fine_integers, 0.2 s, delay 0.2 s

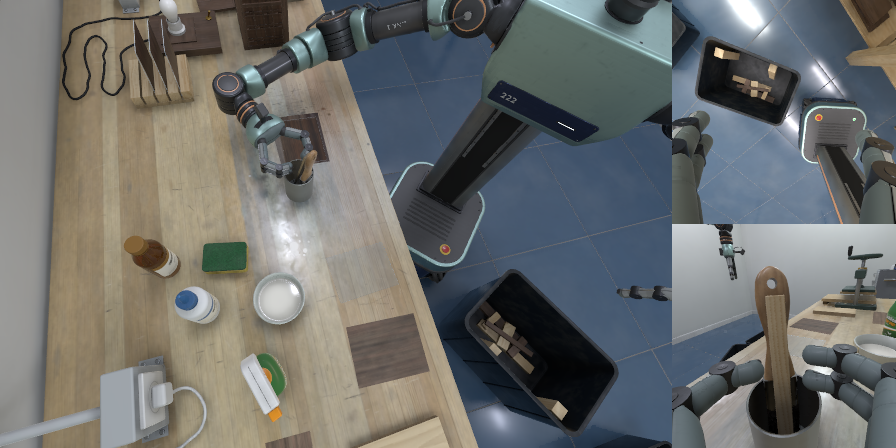R 488 -402 127, 26 96 -10, 97 -26 1, 30, tips 0 -25 129, 12 23 131, -12 22 130. L 411 361 185, 0 0 -100, 0 -100 0, 126, tips 0 75 145, 12 -74 147, -12 -74 147. Camera 811 -185 750, -36 -11 -92, -50 86 9
48767,-40227,12655,-14785,-11427,-13493,3007,0,-2466,12940,1152,2252,13065,-1152,2249,13046,41095,36095,18455,-31410,-3,32,12610,0,7515,14544,1151,-7409,14653,-1151,-7409,14652

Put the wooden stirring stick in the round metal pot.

48597,-40633,12690,-14785,-11427,-13494,3076,0,-2460,12948,1151,2283,13057,-1152,2280,13039,41090,36093,18459,-31416,-3,15,12610,0,7515,14544,1151,-7410,14652,-1152,-7410,14652
